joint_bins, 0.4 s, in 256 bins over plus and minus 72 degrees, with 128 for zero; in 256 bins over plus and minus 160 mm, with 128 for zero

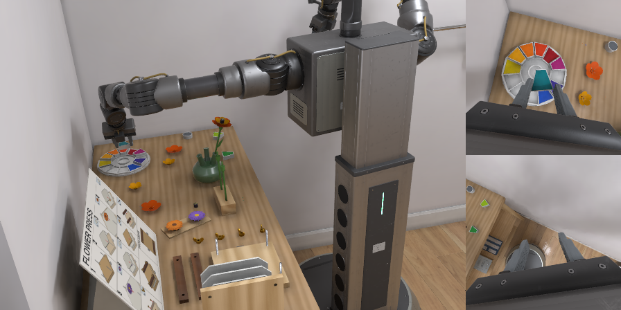R joints 139 20 -109 125 -62 14 -13, 467 -108 364, 37 10 -92, 48 -87 10, 59. L joints 105 90 -120 81 -46 13 -106, 460 688 109, 50 -12 -85, -20 -98 2, 42. Torso joints 674. Base. Camera -1322 848 962, 84 -27 -47, -34 -94 -6

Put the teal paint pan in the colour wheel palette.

128 128 128 128 128 128 128 137 115 124 120 112 140 150 107 76 128 128 128 128
